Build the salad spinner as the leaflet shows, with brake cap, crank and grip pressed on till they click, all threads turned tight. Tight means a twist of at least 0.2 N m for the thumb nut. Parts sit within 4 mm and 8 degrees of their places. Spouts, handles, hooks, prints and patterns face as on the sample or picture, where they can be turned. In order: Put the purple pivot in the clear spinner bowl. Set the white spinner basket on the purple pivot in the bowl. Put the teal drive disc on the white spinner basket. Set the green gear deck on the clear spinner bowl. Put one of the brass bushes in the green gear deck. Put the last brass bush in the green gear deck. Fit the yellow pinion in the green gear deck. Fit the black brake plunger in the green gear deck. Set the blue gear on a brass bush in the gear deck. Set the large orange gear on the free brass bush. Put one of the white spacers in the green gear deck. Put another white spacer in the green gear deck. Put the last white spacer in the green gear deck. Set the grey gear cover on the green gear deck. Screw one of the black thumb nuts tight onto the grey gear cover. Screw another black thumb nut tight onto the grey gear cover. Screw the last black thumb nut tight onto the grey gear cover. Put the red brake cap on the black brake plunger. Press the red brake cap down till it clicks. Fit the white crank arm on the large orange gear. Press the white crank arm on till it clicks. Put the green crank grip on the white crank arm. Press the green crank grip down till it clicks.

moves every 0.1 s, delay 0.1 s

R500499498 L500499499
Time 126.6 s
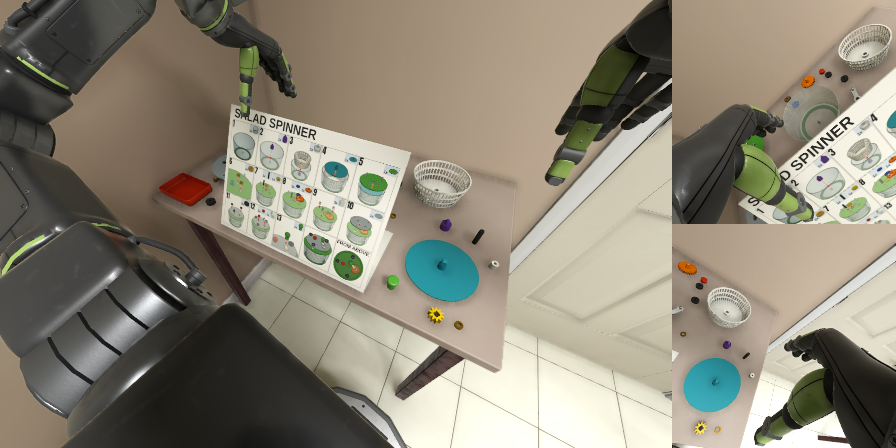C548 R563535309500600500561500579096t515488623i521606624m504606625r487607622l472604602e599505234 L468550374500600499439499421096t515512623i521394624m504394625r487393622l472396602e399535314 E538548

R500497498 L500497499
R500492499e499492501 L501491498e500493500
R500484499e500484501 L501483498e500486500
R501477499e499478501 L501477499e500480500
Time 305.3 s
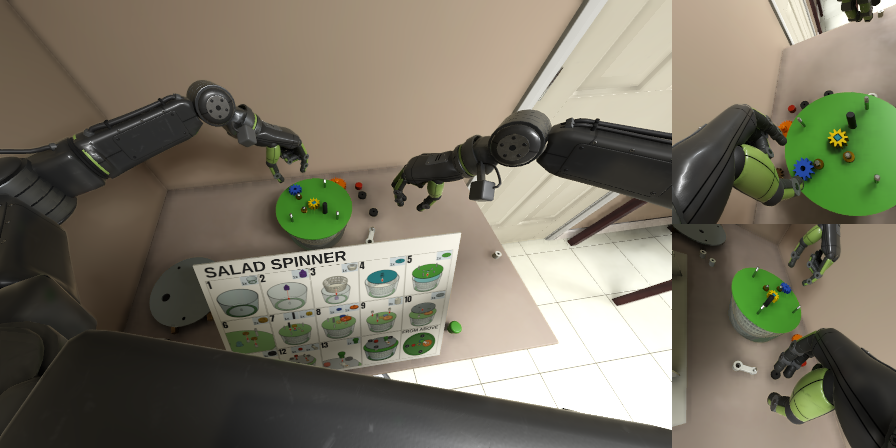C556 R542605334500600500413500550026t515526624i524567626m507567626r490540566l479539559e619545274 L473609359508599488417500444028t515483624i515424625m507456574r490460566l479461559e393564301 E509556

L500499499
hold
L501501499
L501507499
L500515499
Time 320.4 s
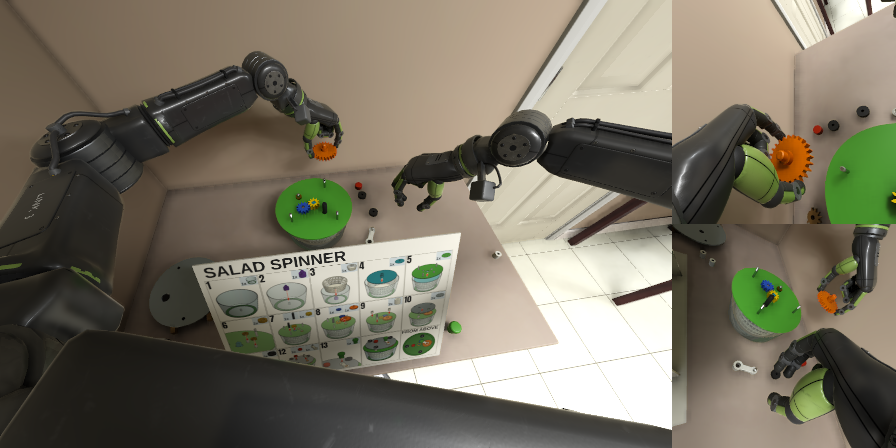C556 R542605334500600500413500550026t515526624i524567626m507567626r490540566l479539559e619545273 L491604374499600500413500450037t515488624i515417625m507455563r490458556l478459551e412560314 E509556

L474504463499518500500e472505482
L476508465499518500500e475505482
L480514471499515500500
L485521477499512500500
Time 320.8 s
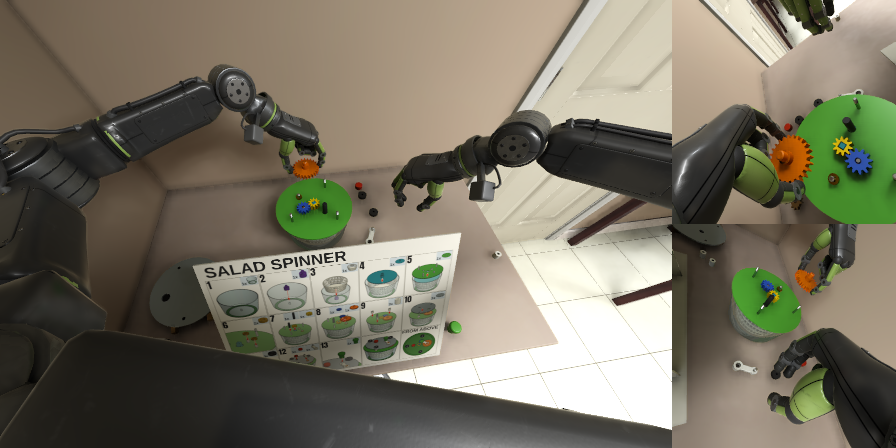C556 R542605334500600500413500550026t515526624i524567626m507567626r490540566l479539559e619545274 L480606359500600501403500475037t515488624i515417625m507455563r490458556l478458551e399561306 E509556

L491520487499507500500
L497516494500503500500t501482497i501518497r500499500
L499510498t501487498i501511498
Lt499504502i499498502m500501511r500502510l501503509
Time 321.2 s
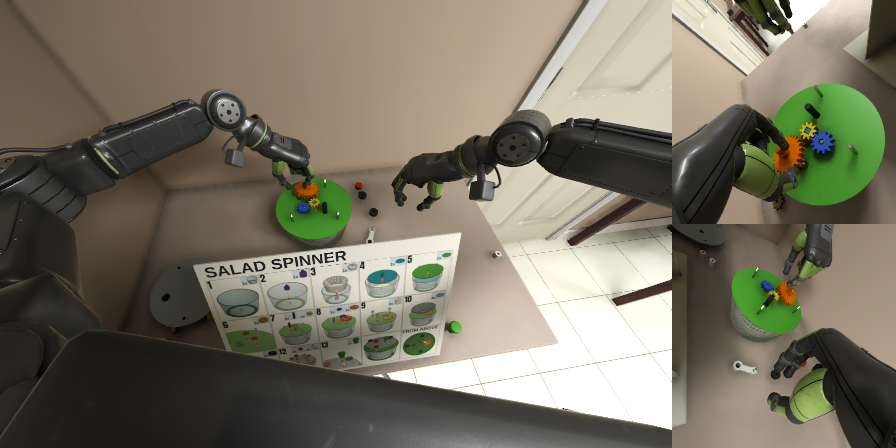C556 R542605334500600500413500550026t515526624i524567626m507567626r490540566l479539559e619545274 L476614353500600500401500486011t516471622i516435623m507455563r490457556l478458551e396565302 E509556

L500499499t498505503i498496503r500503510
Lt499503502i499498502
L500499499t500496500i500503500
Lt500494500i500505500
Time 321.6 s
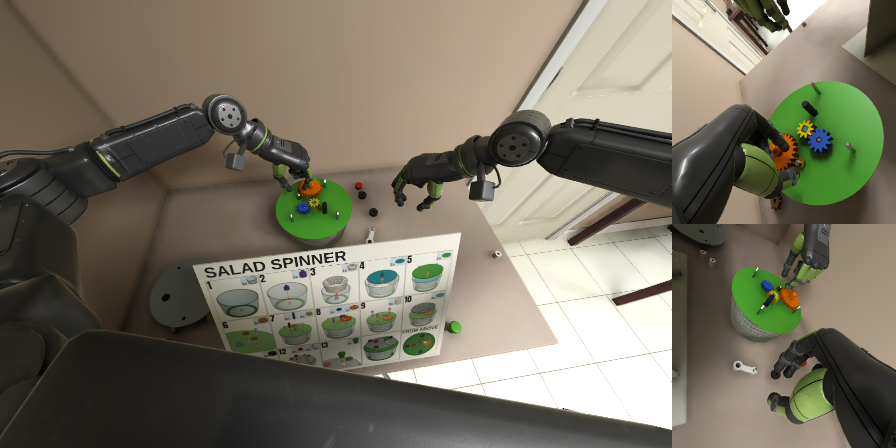C556 R542605334500600500413500550026t515526624i524567626m507567626r490540566l479539559e619545274 L476615352500600500401500486011t515471624i515434625m507457573r490460565l479461559e395565302 E509556

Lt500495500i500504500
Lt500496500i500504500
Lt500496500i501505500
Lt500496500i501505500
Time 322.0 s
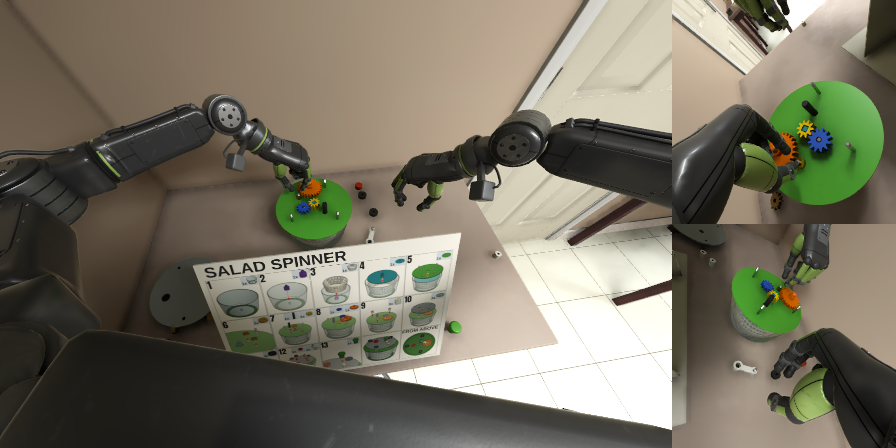C556 R542605334500600500413500550026t515526624i524567626m507567626r490540566l479539559e619545274 L476615352500600500401500486002t515465624i516440625m507456574r490460566l479461560e395565302 E509556

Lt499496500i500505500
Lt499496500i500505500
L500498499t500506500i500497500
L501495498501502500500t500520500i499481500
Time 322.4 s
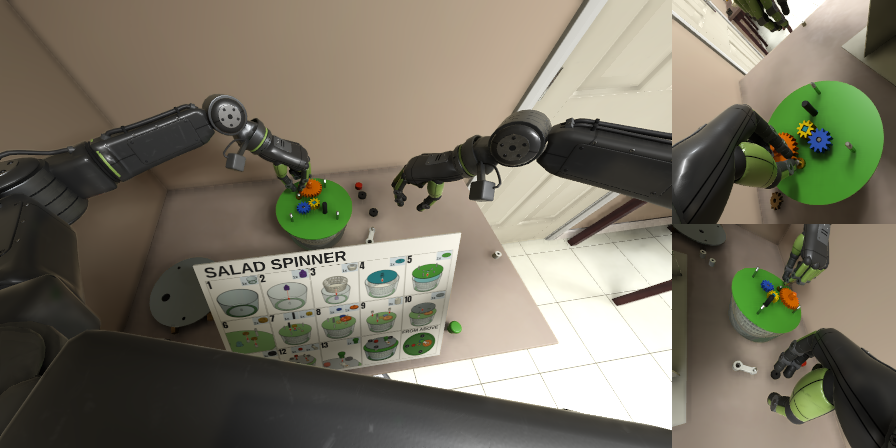C556 R542605334500600500413500550026t515526624i524567626m507567626r490540566l479539559e619545274 L476615352500600500401500486000t515460624i516446626m507456574r490460566l479461560e395565302 E509556

L501490498502504501500t501531500i499469500
L502483497503506501500t500530500i499468500
L504478496503508501500
L508476495504510502500t500509499i500492499
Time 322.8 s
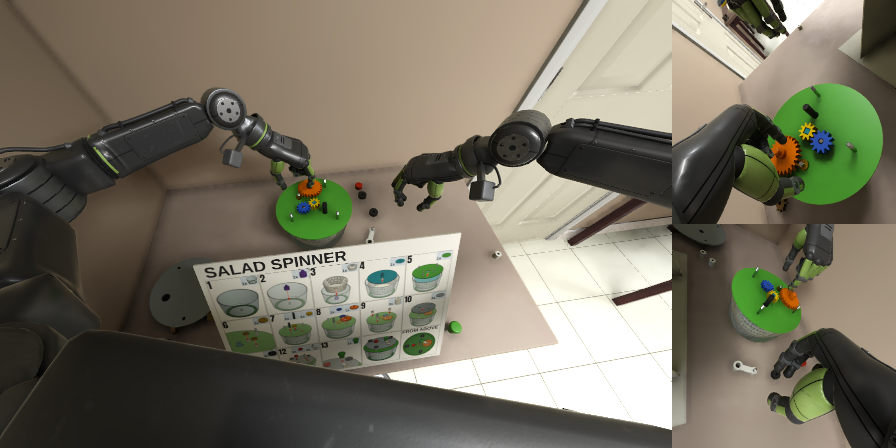C556 R542605334500600500413500550026t515526624i524567626m507567626r490540566l479539559e619545274 L476611352499600503400499492038t515489625i515416626m507456574r490460566l479461560e396564302 E509556

L512477495505511502500
L515482497505511501500
L516489501504511501500
L511499507504510501500
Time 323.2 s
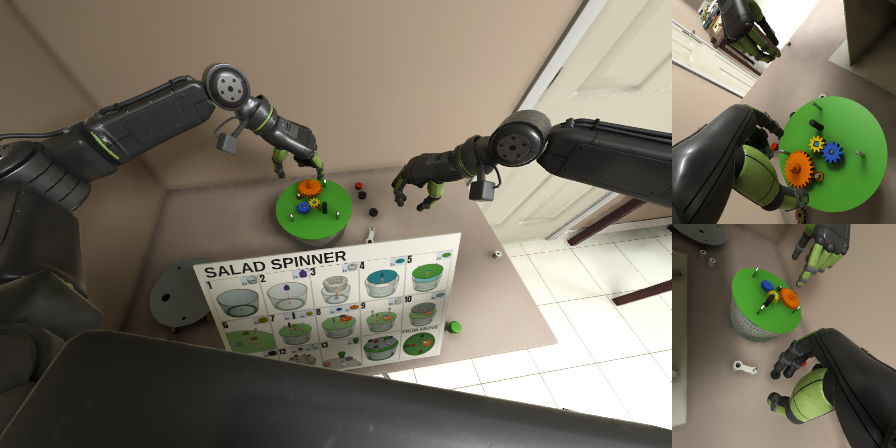C556 R542605334500600500413500550026t515526624i524567626m507567626r490540566l479539559e619545274 L481602351498600510400497507050t515498624i515408625m507456574r490460566l479461560e399561306 E509556

L505507512505510501500
L500513513505510500500
L497515511504509500500
L497514507503507500500
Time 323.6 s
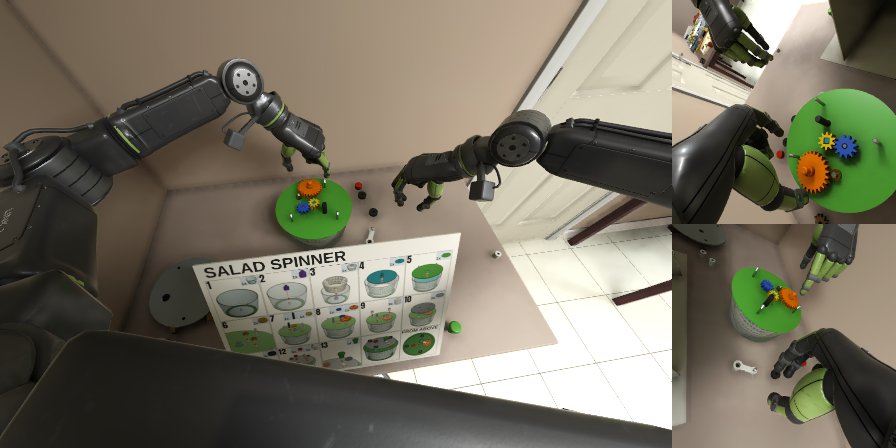C556 R542605334500600500413500550026t515526624i524567626m507567626r490540566l479539559e619545274 L484605356499599517403495522050t515498624i515408625m507456574r490460566l479461560e404562309 E509556

L498510503502505500500
L499504501
L500500500501500500500
hold
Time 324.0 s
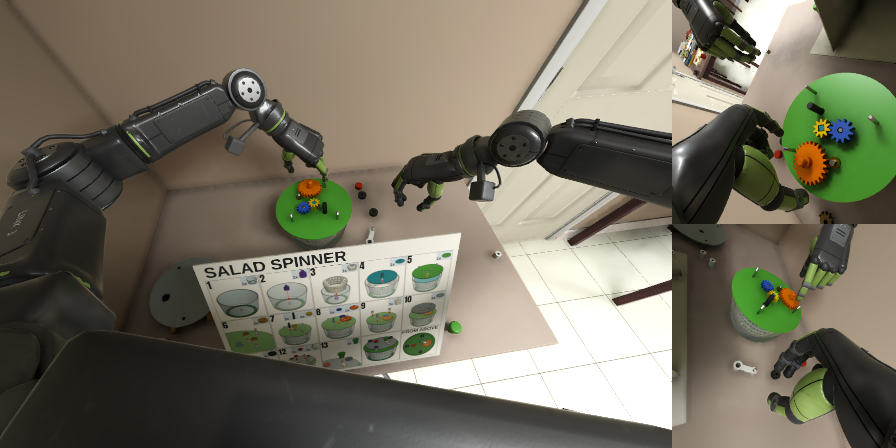C556 R542605334500600500413500550026t515526624i524567626m507567626r490540566l479539559e619545273 L483609359501598519405495530050t515498624i515408625m507456574r490460566l479461560e405565309 E509556

hold
L499504499500501500500
L499510499
L500517500500501501500e503504501
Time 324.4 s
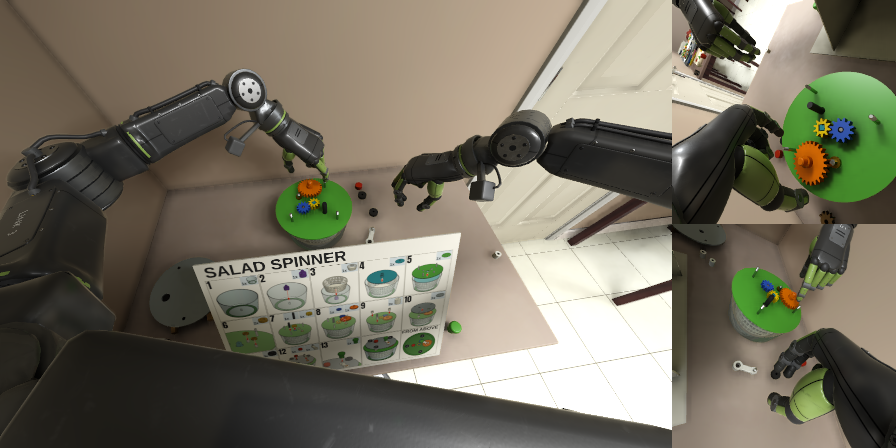C556 R542605334500600500413500550026t515526624i524567626m507567626r490540566l479539559e619545274 L483610359501598520405495530050t515498624i515408625m507456574r490460566l479461560e405565309 E509556

L500520500500501501500
L500520500500501500500
L500517499
L500512499
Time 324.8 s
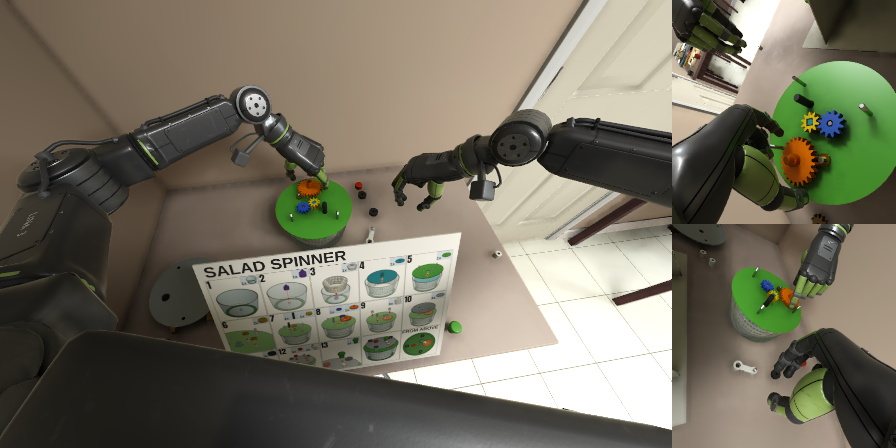C556 R542605334500600500413500550026t515526624i524567626m507567626r490540566l479539559e619545274 L483618359500598520405494531050t515498624i515408625m507456574r490460566l479461560e406568309 E509556

L500506499
hold
hold
hold
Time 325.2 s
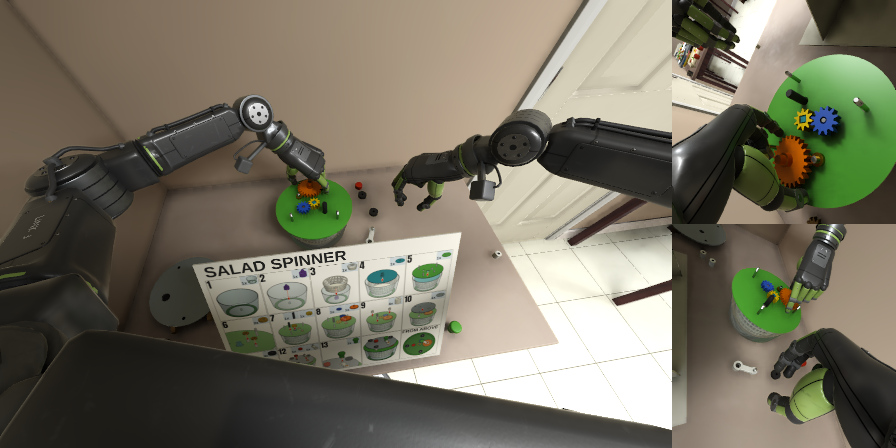C556 R542605334500600500413500550026t515526624i524567626m507567626r490540566l479539559e619545274 L483621359501598520405495531050t515498624i515409625m507456574r490460566l479461560e407569309 E509556

L500500499t499494500i500506500
L500499499t500494500
Lt500494500i500506500
Lt500495500i500506500
Lt500495500i500506500
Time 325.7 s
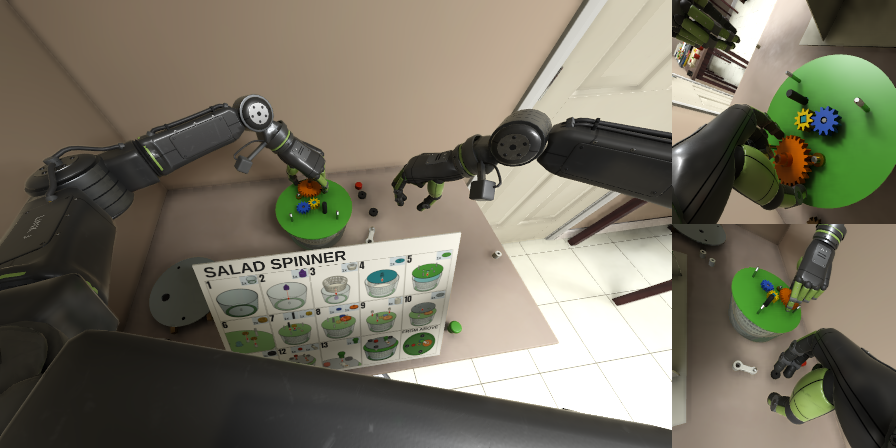C556 R542605334500600500413500550026t515526624i524567626m507567626r490540566l479539559e619545274 L483621359501598520405495531042t515492624i515413625m507456574r490460566l479461560e407569309 E509556

Lt500495500i501506500
L499499499t500497500i501504500
Lt500490500i501510500m500500498r500500498l500500498
Lt501484499i501516499m500500497r500500497
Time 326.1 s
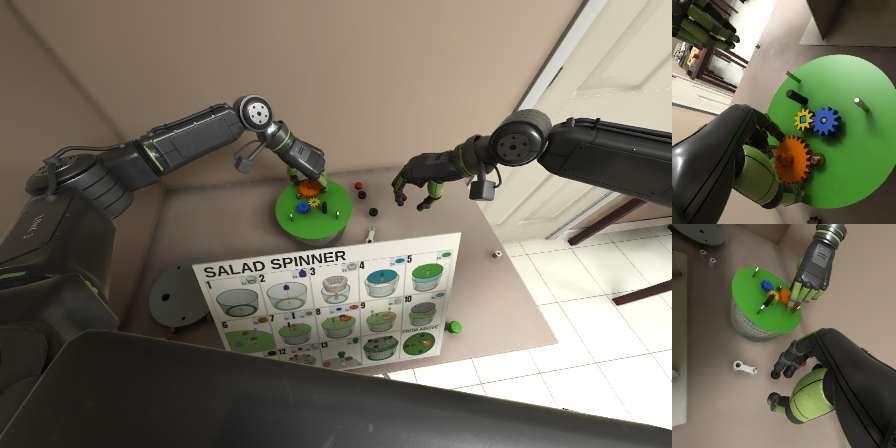C556 R542605334500600500413500550026t515526624i524567626m507567626r490540566l479539559e619545274 L483621359501598520405494531038t515490624i515416625m507456574r490460566l479461560e407569309 E509556

L500498499t502482498i502518498m500500497r500500497l501500497
L500496499t502482498i502518498m500500497r500500497
L499493499t502483497i502518497m500500497r500500497l501499497
L499483499t501483497m500500497r500500497
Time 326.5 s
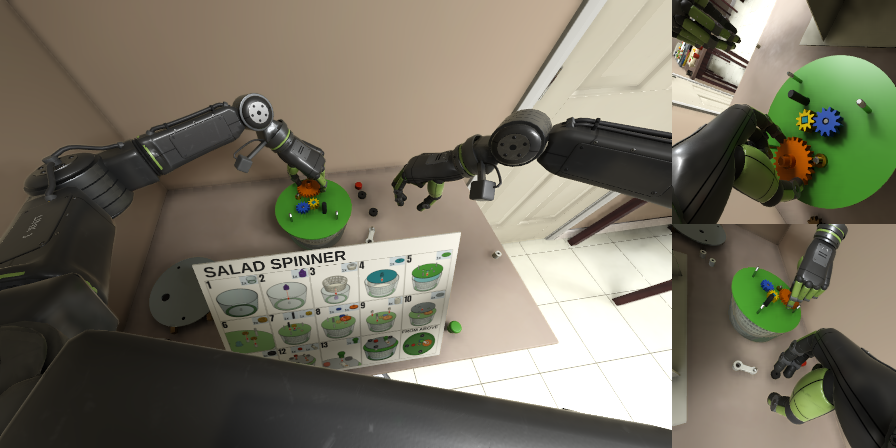C556 R542605334500600500413500550026t515526624i524567626m507567626r490540566l479539559e619545274 L483621359500598520405494531031t515485624i515420625m507456570r490460562l479461557e406569309 E509556

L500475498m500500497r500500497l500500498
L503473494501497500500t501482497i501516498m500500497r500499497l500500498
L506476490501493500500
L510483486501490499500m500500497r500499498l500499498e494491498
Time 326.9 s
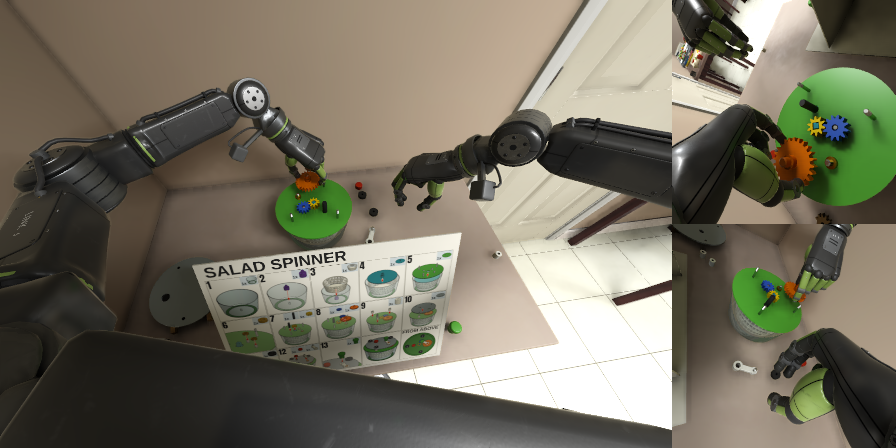C556 R542605334500600500413500550026t515526624i524567626m507567626r490540566l479539559e619545273 L483612358500598520405494530031t515485624i516422625m507456566r490460559l479460554e406566309 E509556

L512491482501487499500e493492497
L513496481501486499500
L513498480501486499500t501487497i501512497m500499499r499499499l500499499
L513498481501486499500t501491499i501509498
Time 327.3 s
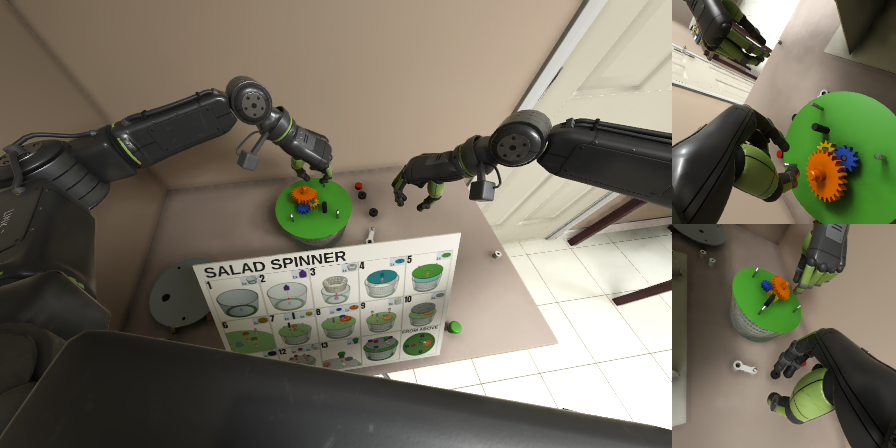C556 R542605334500600500413500550026t515526624i524567626m507567626r490540566l479539559e619545274 L488608352497598521401494512008t516469622i516436623m507456563r490459557l479459552e402563308 E509556

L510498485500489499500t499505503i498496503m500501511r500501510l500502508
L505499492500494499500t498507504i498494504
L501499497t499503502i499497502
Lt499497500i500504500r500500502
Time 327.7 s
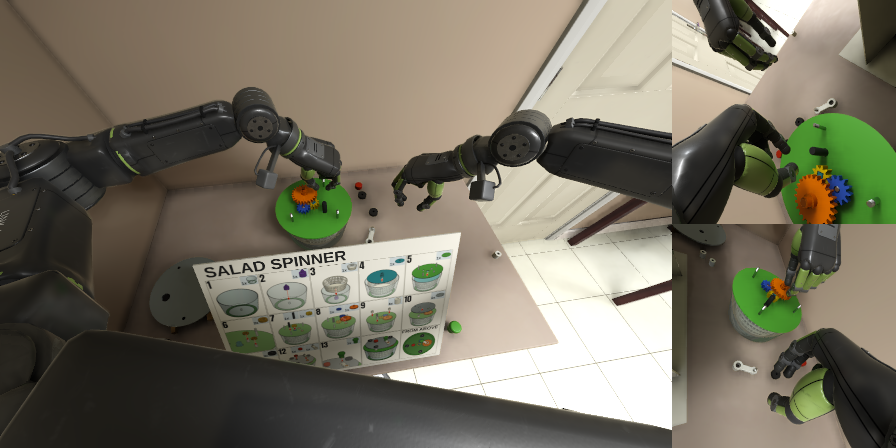C556 R542605334500600500413500550026t515526624i524567626m507567626r490540566l479539559e619545274 L492608346495598521400495497006t515468624i515437625m507457572r490460564l478461558e402562308 E509556

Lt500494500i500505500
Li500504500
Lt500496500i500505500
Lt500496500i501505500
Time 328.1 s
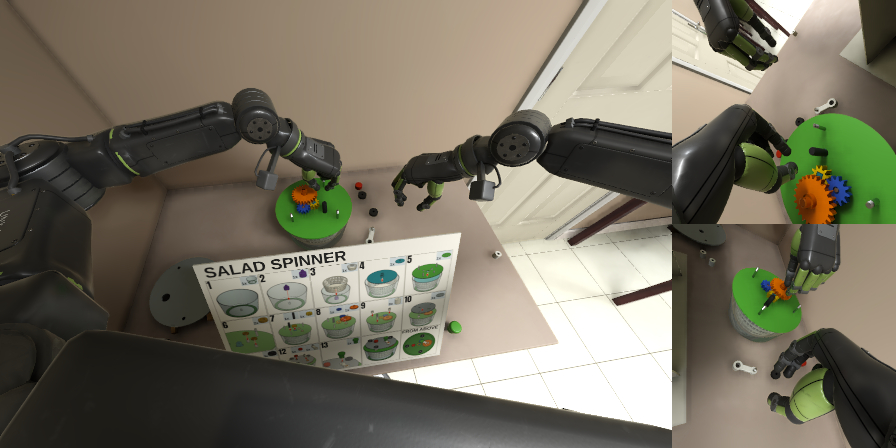C556 R542605334500600500413500550026t515526624i524567626m507567626r490540566l479539559e619545274 L492608346495598521400496497000t515464624i516441625m507457574r490460566l478461559e401562307 E509556

Lt500496500i501505500
Lt500505500i500499500
L499498499t500519500i499481500
L499497500499499500500t500530500i499469500
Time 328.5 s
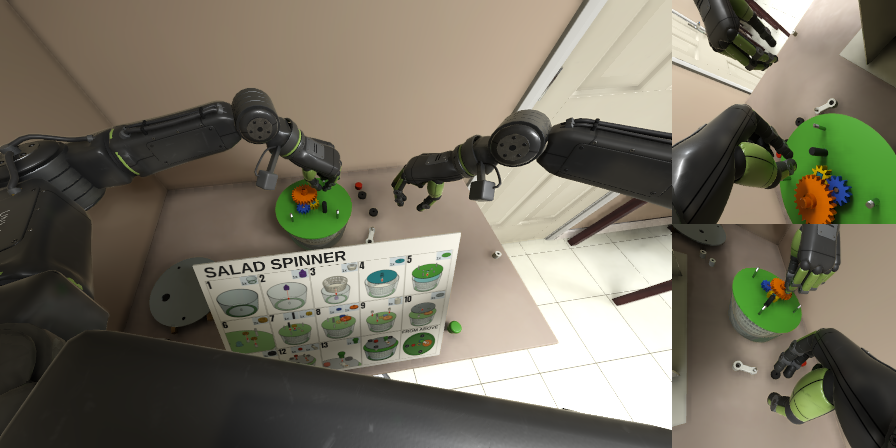C556 R542605334500600500413500550026t515526624i524567626m507567626r490540566l479539559e619545274 L492608346495598521400496497000t515461624i517446626m507457574r490460566l478461559e401562307 E509556

L497495501497499499500t500531500i499468500
L495494501496498499500
L492494503496498499500
L491496503496498499500
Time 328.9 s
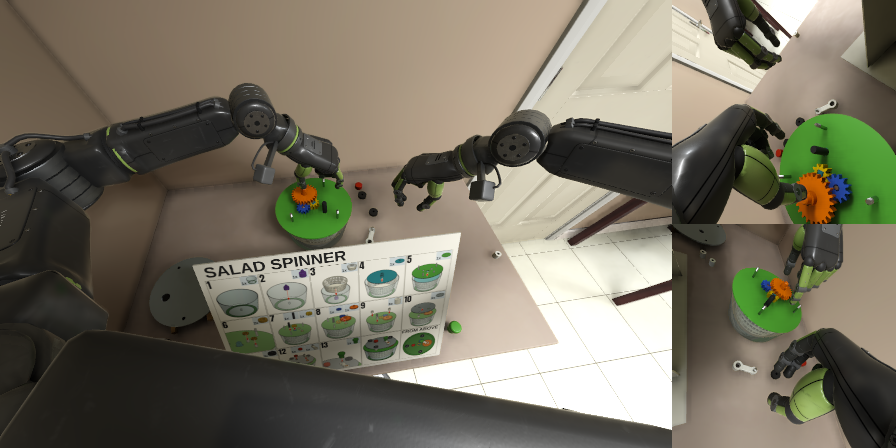C556 R542605334500600500413500550026t515526624i524567626m507567626r490540566l479539559e619545274 L491606346495598518400496495047t515495625i515411626m507457574r490460566l478461559e401562307 E509556

L491497504496498499500
L490498504496498499500
L490499504496498498500
L490500504496498498500
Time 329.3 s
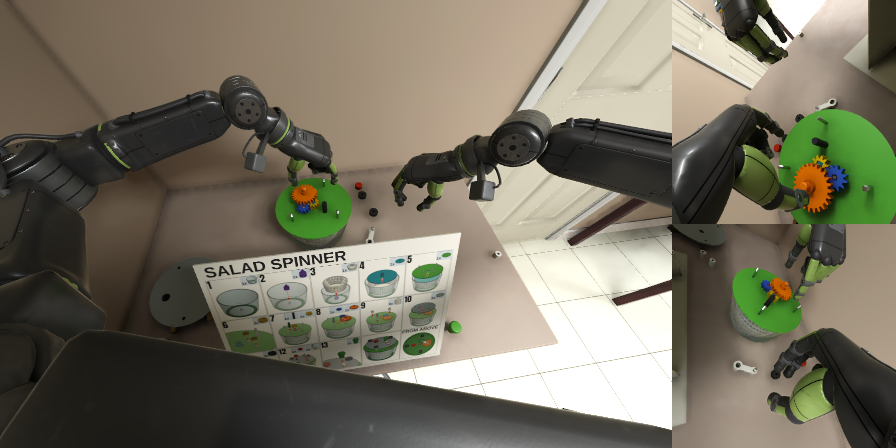C556 R542605334500600500413500550026t515526624i524567626m507567626r490540566l479539559e619545274 L487605348497599512400498492051t515499624i515409626m507457574r490460566l478461559e399562306 E509556

L490500504495498499500
L490500504495498499500
L491501503496498499500
L492502503497498499500
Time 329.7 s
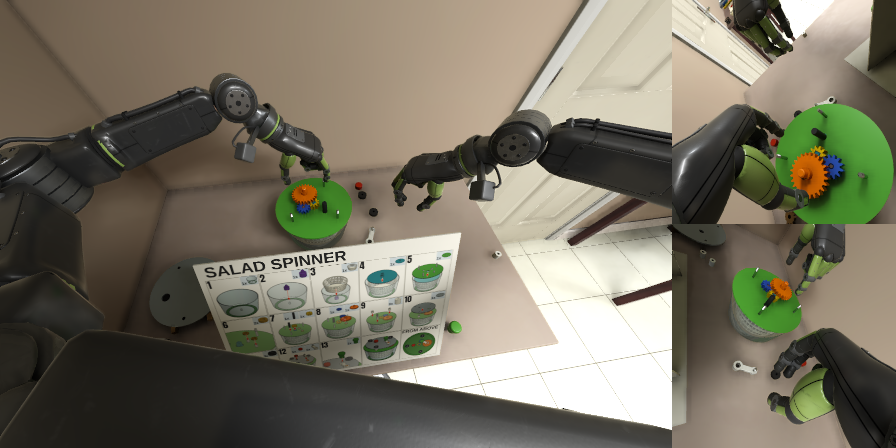C556 R542605334500600500413500550026t515526624i524567626m507567626r490540566l479539559e619545274 L483606350499600504401499489051t515499624i515409626m507457574r490460566l478461559e398562305 E509556

L494502502497499499500
L496501501
L499500499499500500500
hold
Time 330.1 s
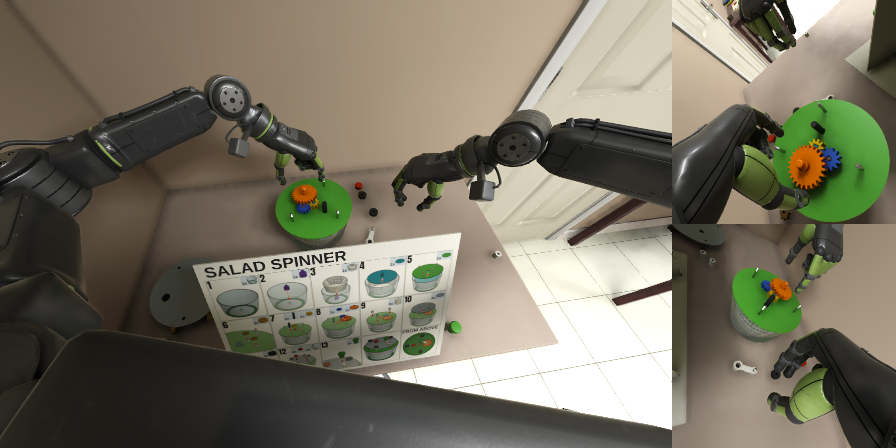C556 R542605334500600500413500550026t515526624i524567626m507567626r490540566l479539559e619545274 L480607351500600500401500488051t515499624i515409626m507457574r490460566l478461559e398563304 E509556

L500499499
hold
L500500499
L500504499
L501509499
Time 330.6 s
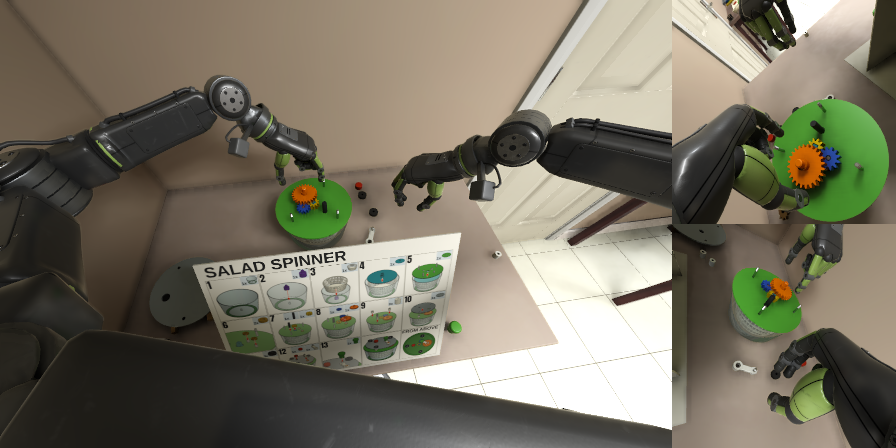C556 R542605334500600500413500550026t515526624i524567626m507567626r490540566l479539559e619545274 L480607351500600500401500487051t515499624i515409626m507457574r490460566l478461559e398563304 E509556

L501515499
L500520499
L500520499
L500517499
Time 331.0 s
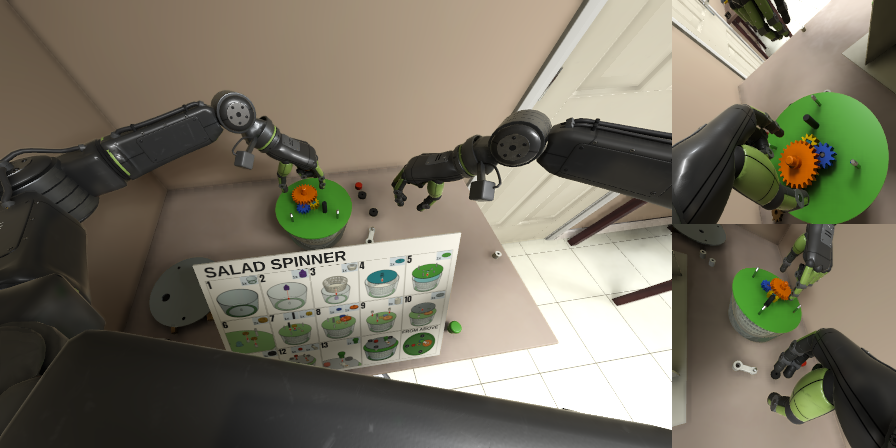C556 R542605334500600500413500550026t515526624i524567626m507567626r490540566l479539559e619545274 L480615351500600500401500487051t515499624i515409626m507457574r490460566l478461559e398566304 E509556

L500511499
L500506499
hold
hold
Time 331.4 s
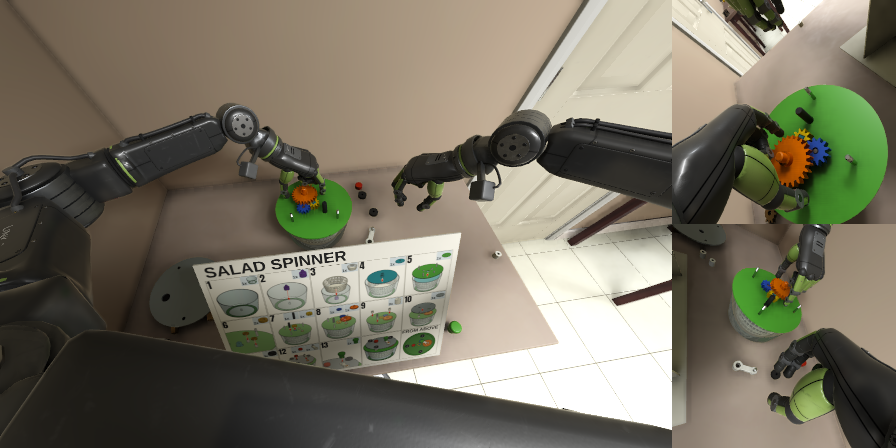C556 R542605334500600500413500550026t515526624i524567626m507567626r490540566l479539559e619545274 L480619351500600500401500487051t515499624i515409626m507457574r490460566l478461559e398568303 E509556

hold
Lt500495500i500503500
hold
Lt500495500
Lt500496500i500503500
Lt500496500
Lt500496500
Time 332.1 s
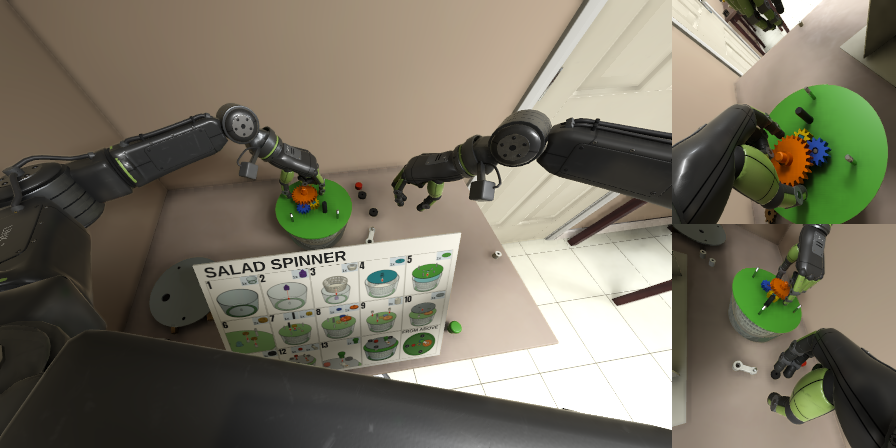C556 R542605334500600500413500550026t515526624i524567626m507567626r490540566l479539559e619545274 L480619351500600500401500487043t515493624i515412626m507457574r490460566l478461559e398568303 E509556

Lt500496500i500503500
Lt500496500
Lt500499500i500499500
Lt500493500i500506500m500500499r500500498l501500499
Lt501486499i501513499m500500497r500500497l501500497
Lt501484498i501517499r500500497
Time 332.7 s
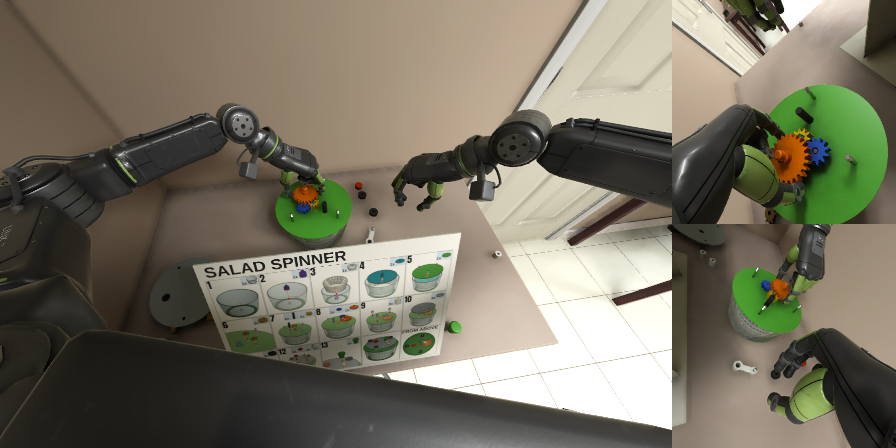C556 R542605334500600500413500550026t515526624i524567626m507567626r490540566l479539559e619545274 L480619351500600500401500487039t515489625i515414626m507457574r490460566l479461559e398568303 E509556

Lt501483498i501518499m500500497r500500497l501500497
Lt501483497i501518498m500500497r500500497
Lt501483498m500500497r500500497l501499498
Li502517498m500500497r500500497l500500498
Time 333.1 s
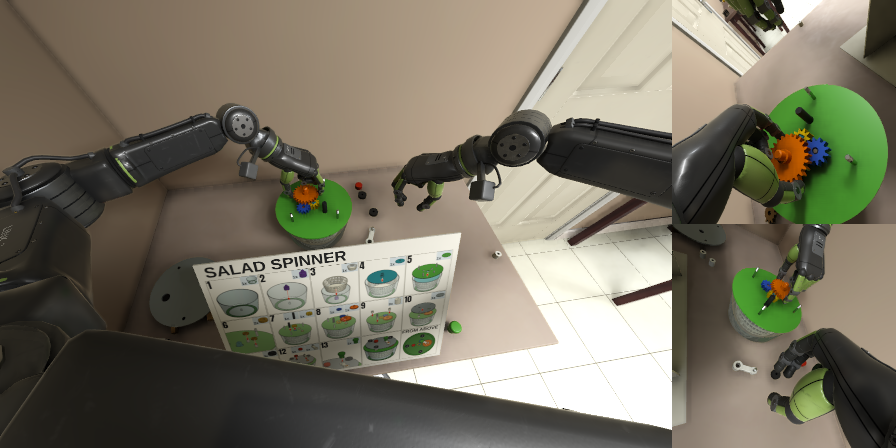C556 R542605334500600500413500550026t515526624i524567626m507567626r490540566l479539559e619545274 L480619351500600500401500487036t515487624i515416626m507457570r490460562l479461555e398568303 E509556

hold
Lm500500497r500499497l500500498
hold
Lm500500497l500499499
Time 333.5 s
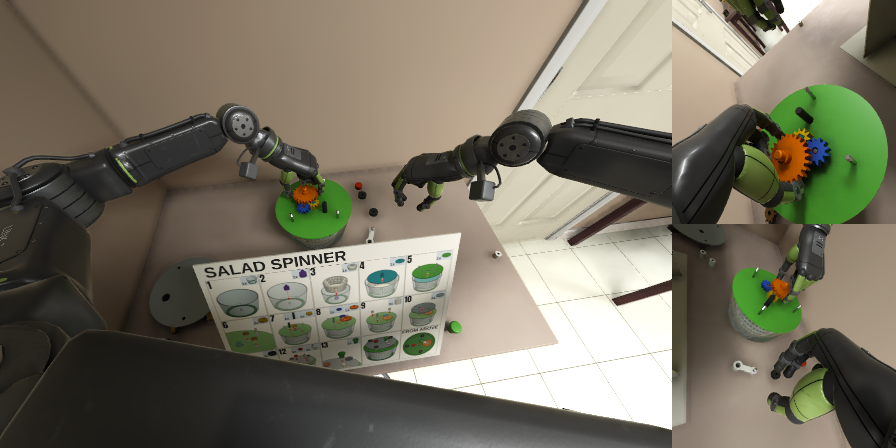C556 R542605334500600500413500550026t515526624i524567626m507567626r490540566l479539559e619545274 L480619351500600500401500487036t515488624i516416625m507457566r491460559l479461553e398568303 E509556

L500497498
L500494498m500499498r499499499l500499499e499494501
L500490499
L500485499
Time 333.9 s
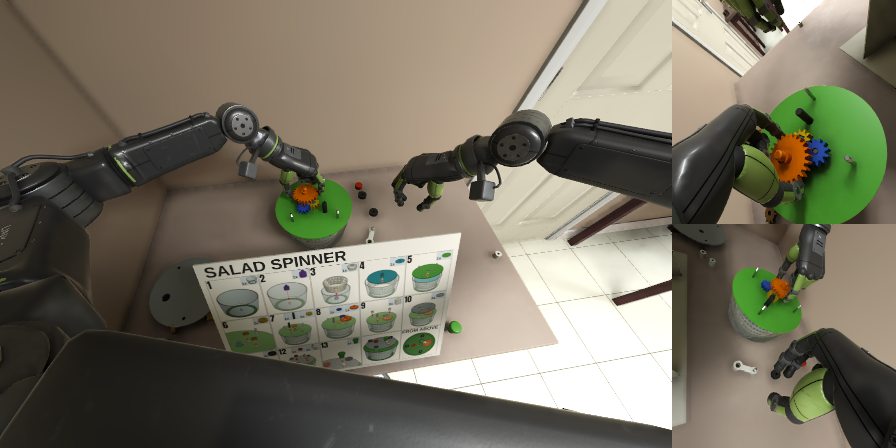C556 R542605334500600500413500550026t515526624i524567626m507567626r490540566l479539559e619545274 L480618351500600500401500487036t515488624i516416625m507456563r490459557l479460552e398567304 E509556

L499480499m500499500r500498499l500499499
L496478500
L492485502
L489498503500501500500
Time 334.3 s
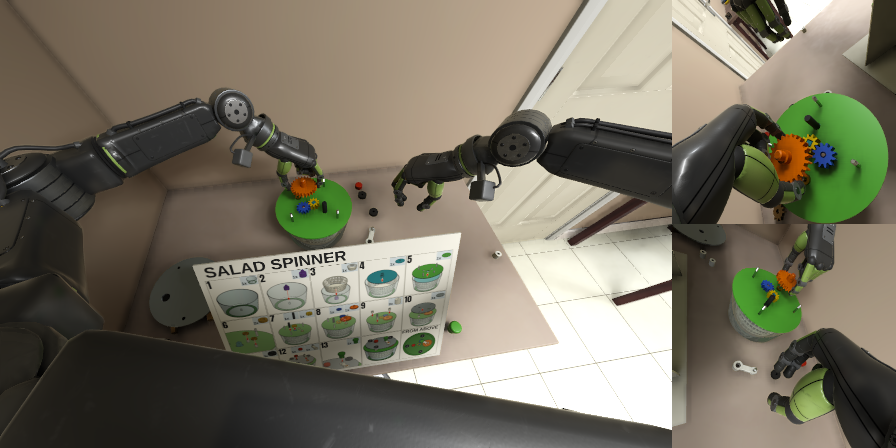C556 R542605334500600500413500550026t515526624i524567626m507567626r490540566l479539559e619545274 L480611351500600500401500487037t515488624i516416625m507455563r490457556l478459551e397564304 E509556

L490509502
L494513500
L498511500
hold
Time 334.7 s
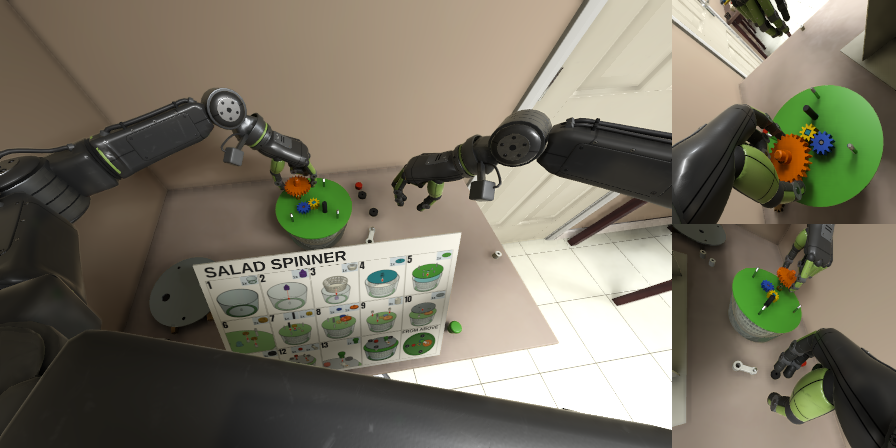C556 R542605334500600500413500550026t515526624i524567626m507567626r490540566l479539559e619545274 L476613353500600500401500488037t515488624i516416625m507455563r490457556l478458550e396565302 E509556

hold
hold
hold
L499503499501498500500
L498506499501496500500
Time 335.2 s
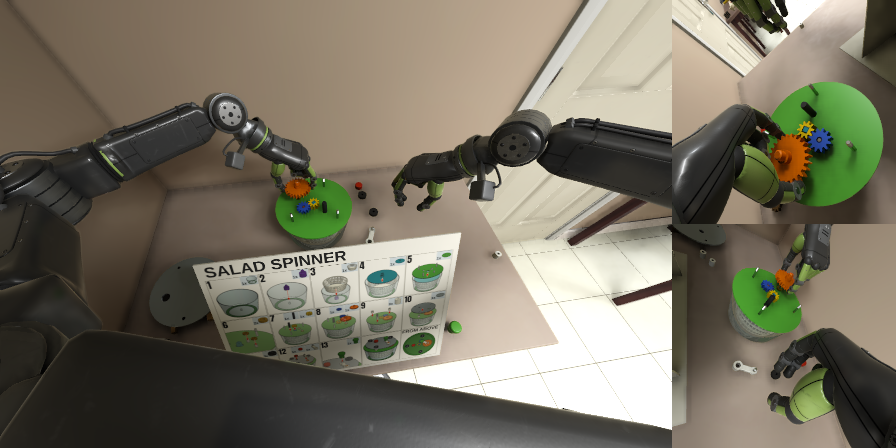C556 R542605334500600500413500550026t515526624i524567626m507567626r490540566l479539559e619545274 L476615353500600500401500488037t515488624i516416625m507455563r490457556l478458550e396566302 E509556

L498508499500495500500
L498507499500495500500
L499506499
L500505499
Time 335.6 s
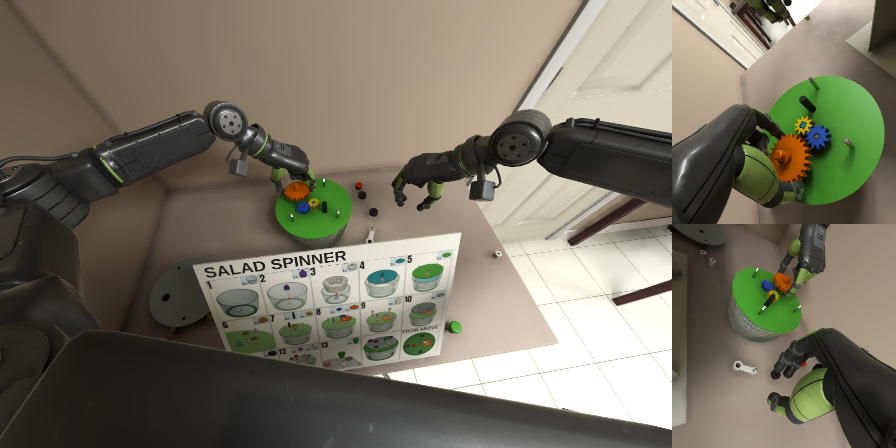C556 R542605334500600500413500550026t515526624i524567626m507567626r490540566l479539559e619545274 L475618353500600500402500482037t515488624i516416625m507455563r490457556l478458550e395567301 E509556

L501504499
L500503499
L500503499
L500503499
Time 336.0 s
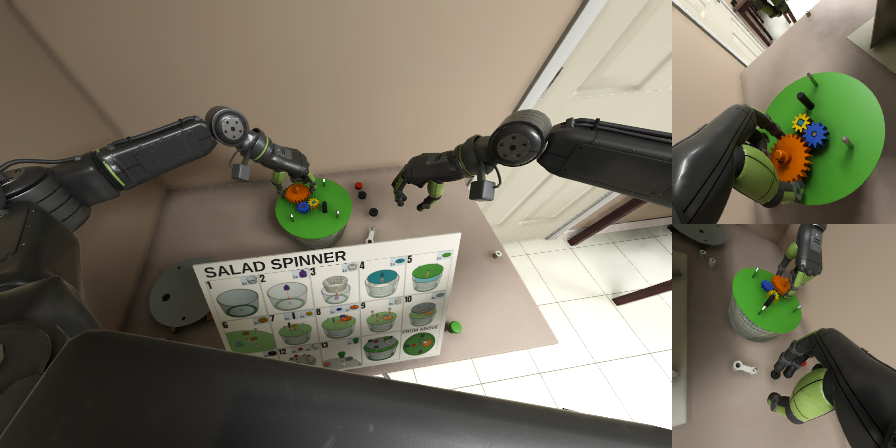C556 R542605334500600500413500550026t515526624i524567626m507567626r490540566l479539559e619545274 L475620353500600500402500481037t515488624i516416625m507455563r490457556l478458550e395568301 E509556

L500502499
hold
Lt502482498i500516499
hold
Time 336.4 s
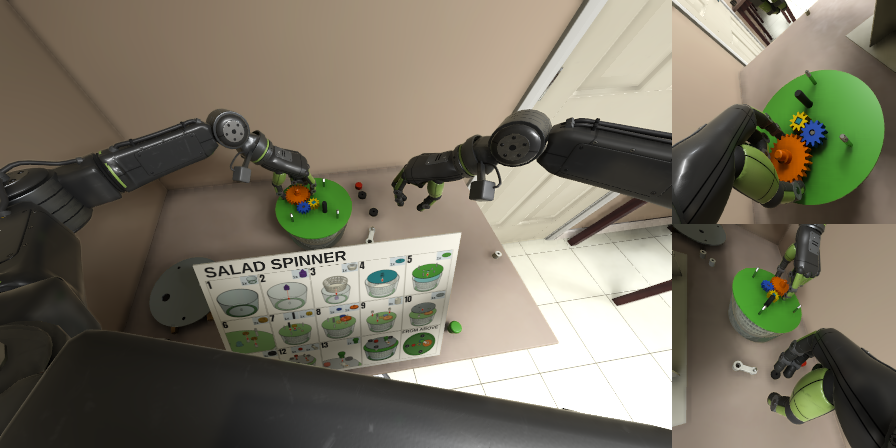C556 R542605334500600500413500550026t515526624i524567626m507567626r490540566l479539559e619545274 L475622353500600500402500481037t515488624i516416625m507455563r490457556l478458550e395568301 E509556

hold
hold
hold
R507500498t500499500 Lt501484498i502515499
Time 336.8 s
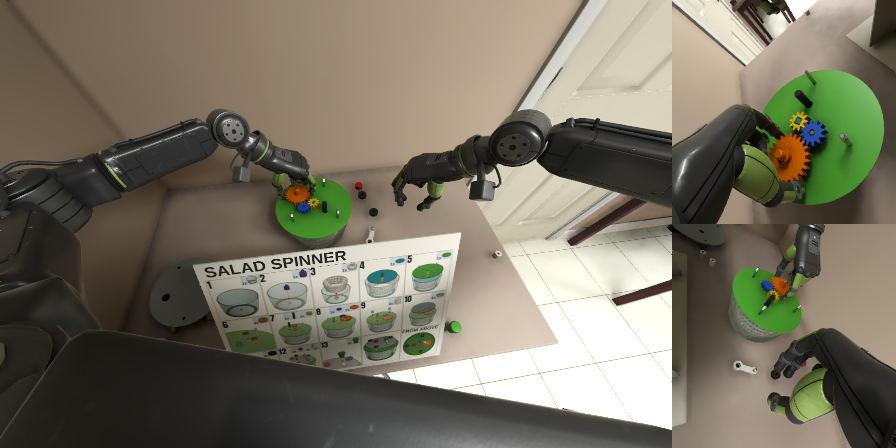C556 R542605334500600500413500550026t515526624i524567626m507567626r490540566l479539559e619545274 L475622353500600500402500481037t516487624i514416626m507455563r490457556l478458550e395568301 E509556

R515501497 Lt500493500i501507500
R527503495500501500500 L501495499t500501500i500499500
R537507494500502500500 L501489499t500503500i499497500
R543510493 L500480499t500504500i499496500
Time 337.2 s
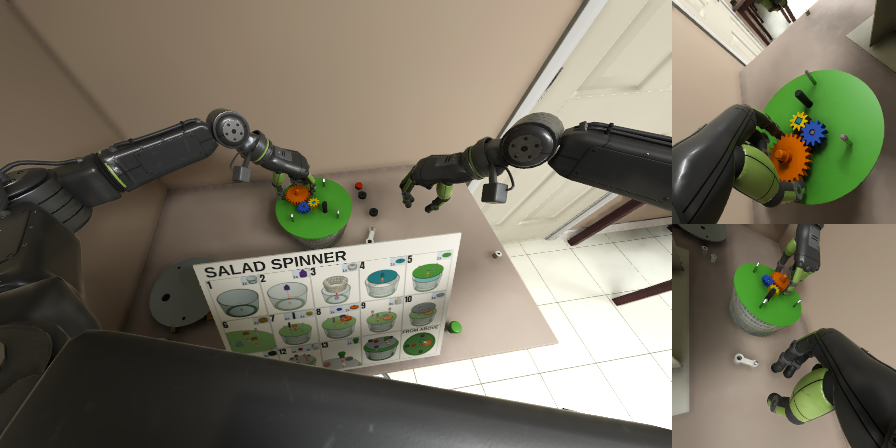C556 R549606333500600500414500550027t515526624i524567626m507567626r490540566l479539559e622546269 L475621353500600500402500481039t516489625i515415626m507455563r490457556l478458550e395568301 E509556

R545513493500502500500e514507473 L500473500t500504500i500496500
R545515493e512506475 L499468508t499505500i500499500m500501502r500501502l500501501
R544516493500502500500e510506477 L498468517500499500500m500501506r500502504l500501503
R543518493 L497476528i501501500r500503505l501502506e515491515
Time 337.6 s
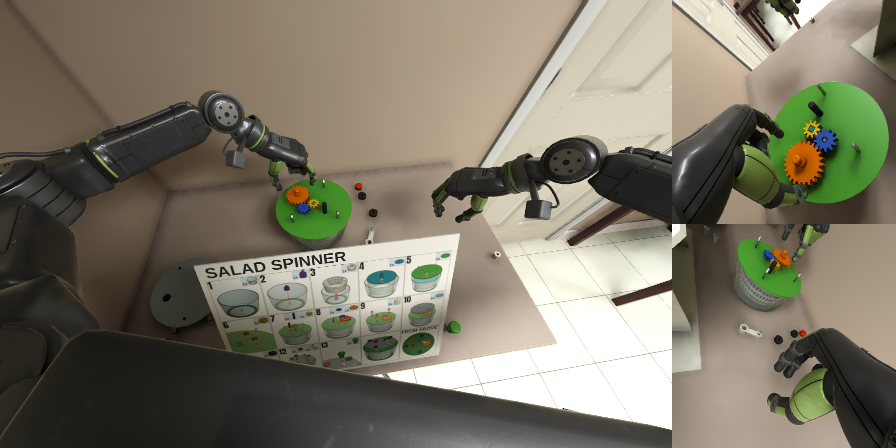C556 R567613330500600500415500553027t515526624i524567626m507567626r490540566l479539559e628550258 L475612355500600501402500481045t516493625i514411626m507455563r490457556l478459551e395565302 E509556

R543517494500501500500 L496482537500499500500m500500506r500501506e521491518
R543519494500502499500 L495489540500498500500m500500505l500500502
R542521494 L495495537m500500505r500500504l500500502
R540522493500502500500 L496499527500499500500r500500502
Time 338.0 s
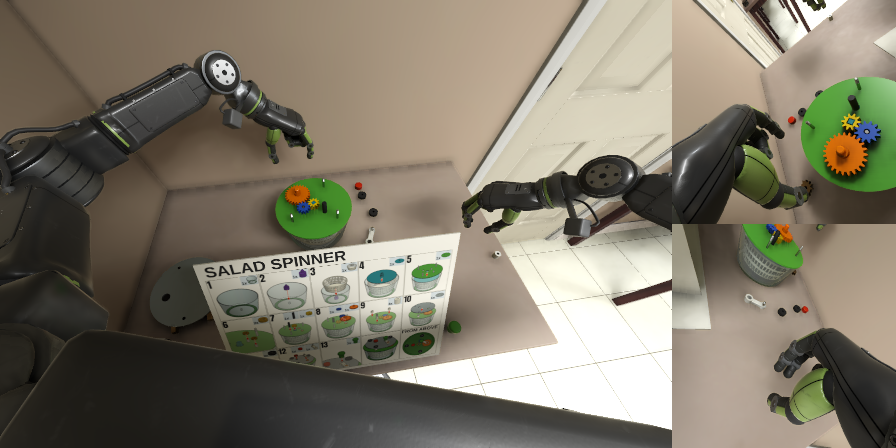C556 R586620328500600500416500555027t515526624i524567626m507567626r490540566l479539559e631553249 L473603370500600500402500479046t516495625i515412626m507456571r490459563l478461556e403561309 E509556

R538524493 L497500516r500500502
R534527493500501500500 L498500506l500500502
R529527495500501499500 L499499501
R520521496500501499500 Ll501500501
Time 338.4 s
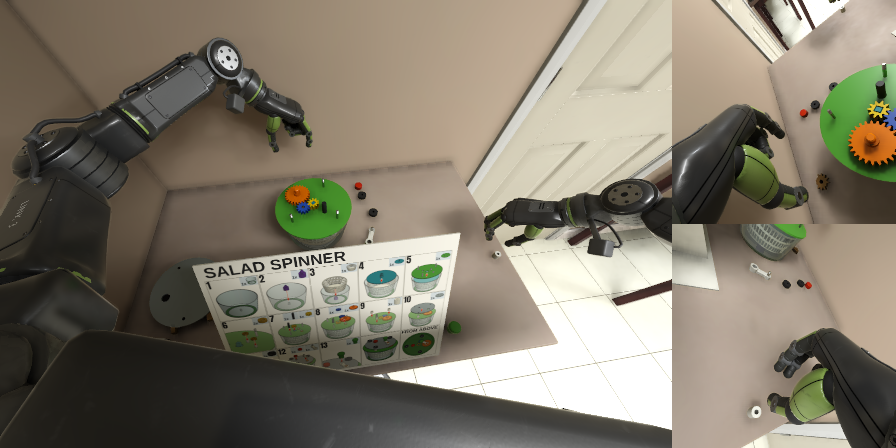C556 R603631325499600500418499557027t515526624i524567626m507567626r490540566l479539559e632557245 L472603378500600500402500478046t516495625i515412626m507456574r490459566l478461558e408561312 E509556

R511514498
R504507499
hold
R499498499
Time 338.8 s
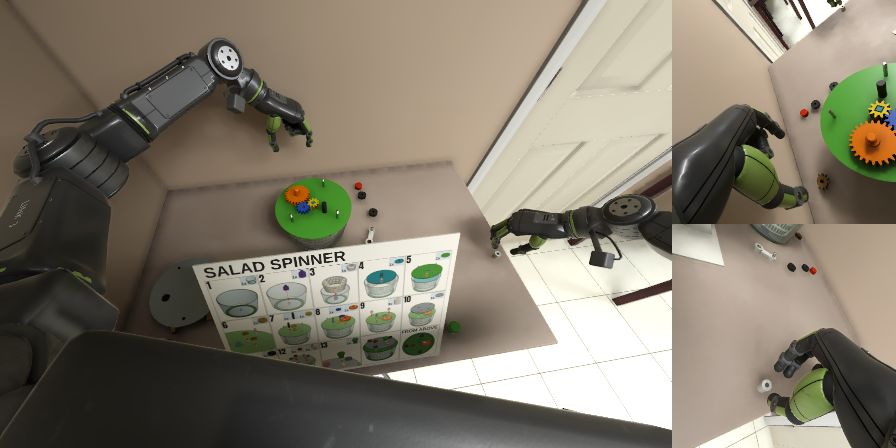C556 R609639324500600500418500557027t515526624i524567626m507567626r490540566l479539559e631559245 L472603378500600500402500478046t516495625i515412626m507456574r490459566l479461559e409561312 E509556

hold
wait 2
R499498500
R498498500 L498500500
hold
